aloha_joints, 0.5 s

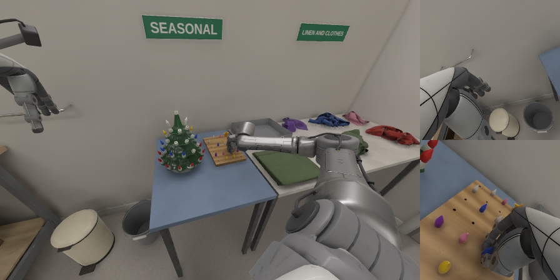R joints 20 82 -36 101 48 -50 57, 609 -596 37, 0 0 -100, 94 -35 0, 3, tips 17 42 133, 26 65 135, 6 58 133, -11 43 68. L joints 105 51 -58 86 -102 96 -124, 629 72 443, 0 0 -100, -100 0 0, 104, tips 9 10 133, 25 -112 135, 6 -113 135, -11 -113 131. Torso joints 668. Base. Head -37 33. Camera 126 -56 587, 67 -51 -55, -61 -80 0
[1.829, 0.889, -1.019, 1.502, -1.773, 1.674, -2.159, 1.00, 0.009, 0.010, 0.133, 0.025, -0.112, 0.135, 0.006, -0.113, 0.135, -0.011, -0.113, 0.131, 0.347, 1.431, -0.630, 1.755, 0.842, -0.866, 0.995, 0.03, 0.017, 0.042, 0.133, 0.026, 0.065, 0.135, 0.006, 0.058, 0.133, -0.011, 0.043, 0.068, 0.668, 0.000, 0.000, 0.000, -0.652, 0.575]

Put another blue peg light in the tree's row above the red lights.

[1.829, 0.890, -1.019, 1.503, -1.773, 1.674, -2.159, 1.00, 0.009, 0.010, 0.133, 0.025, -0.112, 0.135, 0.006, -0.113, 0.135, -0.011, -0.113, 0.131, 0.367, 1.512, -0.574, 1.868, 0.876, -0.964, 1.091, 0.00, 0.017, 0.051, 0.131, 0.024, 0.057, 0.133, 0.006, 0.056, 0.133, -0.011, 0.044, 0.063, 0.668, 0.000, 0.000, 0.000, -0.651, 0.575]
